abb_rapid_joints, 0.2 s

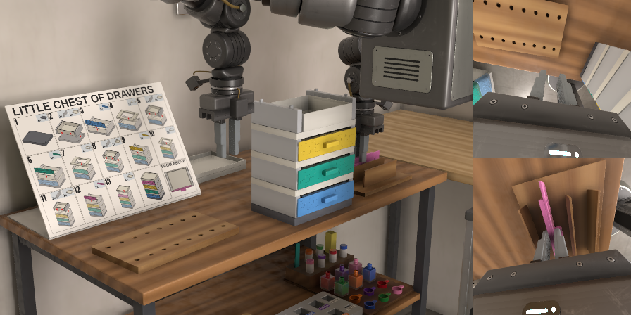R joints 86 38 -123 116 -59 -17 77, 410 -271 837, 0 0 -100, -100 5 0, 10. L joints 103 38 -117 132 -69 -5 -3, 393 253 968, 0 0 -100, -7 -100 0, 24. Torso joints 798. Camera -587 1286 1361, 65 -71 -28, -74 -68 0
T_ROB_R: MoveAbsJ [85.9,37.8,-122.6,115.6,-58.7,-17.5,76.9], vmax, fine, tool0;
T_ROB_R: g_MoveTo 9.6;
T_ROB_L: MoveAbsJ [103.0,37.8,-117.5,132.4,-68.6,-5.1,-2.9], vmax, fine, tool0;
T_ROB_L: g_MoveTo 23.8;
Set_torso [797.7];

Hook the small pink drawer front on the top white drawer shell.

T_ROB_R: MoveAbsJ [86.7,37.9,-122.4,116.5,-59.3,-17.0,77.6], vmax, fine, tool0;
T_ROB_R: g_MoveTo 0.0;
